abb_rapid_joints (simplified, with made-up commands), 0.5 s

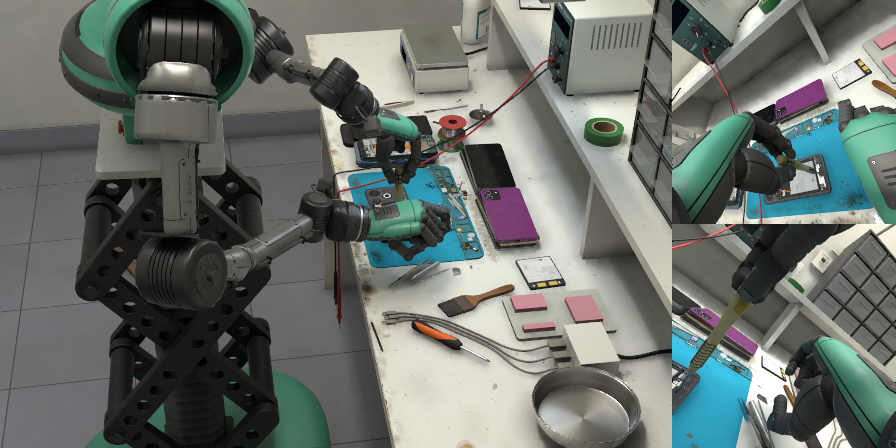R joints -7 32 -49 108 112 50 -86, 399 -94 815, 62 1 -79, 79 2 62, 16, tips 17 25 106, 17 68 107, 6 44 74, -10 41 66, -21 39 60. L joints 25 18 -66 118 -10 -107 77, 352 2 896, 1 3 -100, -96 -28 -2, 5, tips 15 -38 124, 24 -57 125, 6 -58 125, -10 -43 56, -22 -42 51. Torso joints 340. Base. Camera 75 -1509 1888, 9 81 -58, 99 -12 -1
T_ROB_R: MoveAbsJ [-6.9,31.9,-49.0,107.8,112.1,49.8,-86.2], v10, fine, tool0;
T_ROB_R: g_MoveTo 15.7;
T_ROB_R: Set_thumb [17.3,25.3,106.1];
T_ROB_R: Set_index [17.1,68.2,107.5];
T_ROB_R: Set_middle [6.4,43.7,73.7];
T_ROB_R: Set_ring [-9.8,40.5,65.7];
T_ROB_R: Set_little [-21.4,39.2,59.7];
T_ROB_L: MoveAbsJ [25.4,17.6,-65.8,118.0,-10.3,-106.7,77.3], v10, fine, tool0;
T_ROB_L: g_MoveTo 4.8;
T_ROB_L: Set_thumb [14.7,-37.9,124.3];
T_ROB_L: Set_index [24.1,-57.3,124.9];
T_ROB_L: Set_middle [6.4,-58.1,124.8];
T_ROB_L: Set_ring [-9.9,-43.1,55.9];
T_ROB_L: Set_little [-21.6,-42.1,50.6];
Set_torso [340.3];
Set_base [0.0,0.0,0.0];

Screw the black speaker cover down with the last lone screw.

T_ROB_R: Set_thumb [17.4,24.8,106.7];
T_ROB_R: Set_index [17.3,68.3,107.9];
T_ROB_R: Set_middle [6.4,43.7,73.8];
T_ROB_R: Set_ring [-9.8,40.6,65.9];
T_ROB_R: Set_little [-21.3,39.4,59.5];
T_ROB_L: MoveAbsJ [24.9,18.4,-65.8,118.9,-10.4,-106.5,77.4], v20, fine, tool0;
T_ROB_L: g_MoveTo 0.0;
T_ROB_L: Set_thumb [15.7,-45.3,121.8];
T_ROB_L: Set_index [22.8,-52.6,123.6];
T_ROB_L: Set_middle [6.2,-53.5,122.7];
T_ROB_L: Set_ring [-10.0,-43.2,55.7];
T_ROB_L: Set_little [-21.2,-41.4,51.1];
Set_base [-0.1,0.0,0.0];
